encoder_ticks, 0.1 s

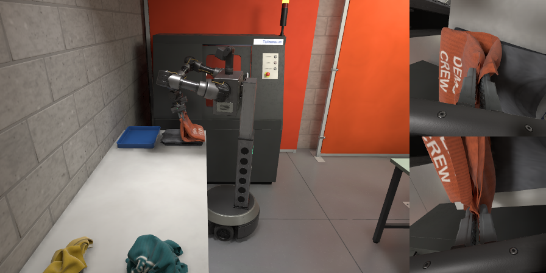R joints 108 8 -118 102 -65 30 -102, 432 -97 218, -29 -6 -95, 93 21 -30, 7. L joints 107 18 -113 117 -60 23 112, 384 107 217, -30 -7 -95, 93 22 -31, 8. Torso joints 798. Base. Camera -229 2070 934, 20 -90 -39, -98 -22 1
3282,2143,711,3211,1304,2391,892,7,3263,2251,758,3377,1365,2310,3322,8,798,0,0,2048

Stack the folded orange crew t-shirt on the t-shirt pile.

3285,2148,718,3231,1304,2385,908,5,3266,2253,764,3394,1366,2307,3338,6,798,18,0,2046
